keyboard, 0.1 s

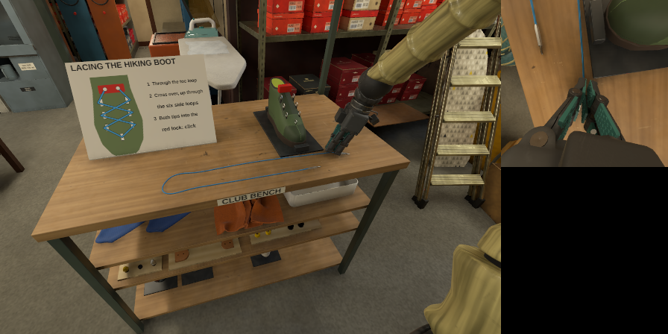R 283 448 647, -26 97 4, 17 0 99, 5. Camera 471, 0 63 77, 100 0 0

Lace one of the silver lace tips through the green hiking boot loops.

> a1 r3 x5
